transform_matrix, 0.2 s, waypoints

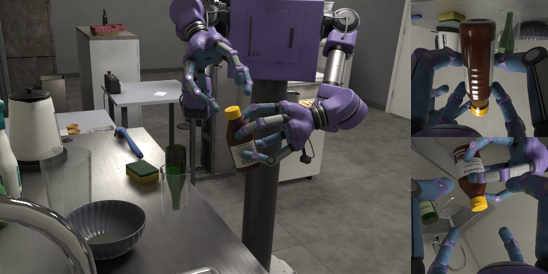R 665 -132 276, 51 47 -72, 56 45 69, 115, tips 0 -67 179, 68 0 178, 0 67 179, -67 0 179. L 700 -79 166, 14 -94 -32, 62 33 -71, 60, tips 0 40 179, 42 -2 178, 2 -39 178, -39 2 178. Camera 1672 -57 522, -93 -12 -34, -13 99 2
right matrix: -0.654 0.560 0.509 0.665 0.756 0.454 0.472 -0.132 0.033 0.693 -0.720 0.276; gripper: 0.115; thumb: 0.000 -0.067 0.179; index: 0.068 0.000 0.178; middle: 0.000 0.067 0.179; ring: -0.067 0.000 0.179
left matrix: -0.774 0.618 0.140 0.700 0.097 0.334 -0.938 -0.079 -0.626 -0.712 -0.318 0.166; gripper: 0.060; thumb: 0.000 0.040 0.179; index: 0.042 -0.002 0.178; middle: 0.002 -0.039 0.178; ring: -0.039 0.002 0.178

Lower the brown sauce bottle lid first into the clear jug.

right matrix: -0.661 0.510 0.551 0.675 0.750 0.477 0.458 -0.153 -0.029 0.716 -0.698 0.304; gripper: 0.116; thumb: 0.000 -0.068 0.179; middle: 0.000 0.068 0.179; ring: -0.068 0.000 0.179
left matrix: -0.952 0.293 0.088 0.715 0.012 0.323 -0.946 -0.099 -0.306 -0.900 -0.311 0.188; gripper: 0.045; thumb: 0.000 0.027 0.173; index: 0.024 0.007 0.171; middle: -0.005 -0.021 0.171; ring: -0.024 -0.005 0.172
